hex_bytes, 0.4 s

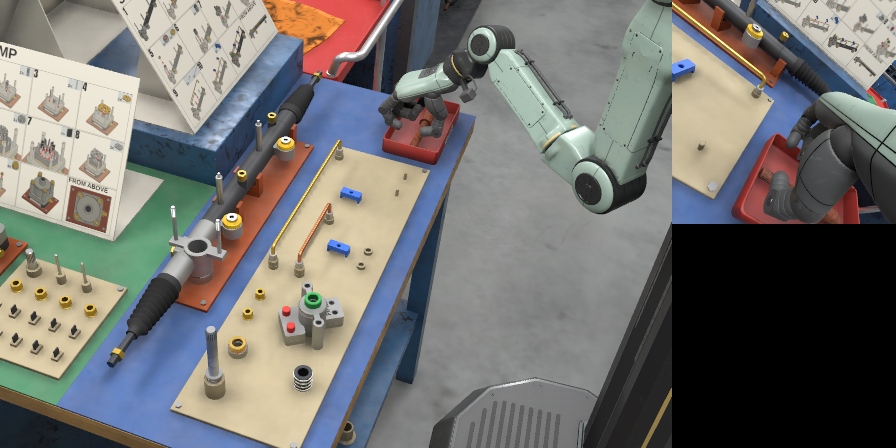R 210 1081 1462, -1 100 1, -94 -1 35, 21, tips 22 29 129, 22 86 131, 8 53 89, -13 49 79. Camera 2034, 3 68 74, 100 -5 0

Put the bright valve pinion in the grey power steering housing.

BFE88D63F8178057EBDDB7FC8097FF7FC8067FD8007FF80A800801807
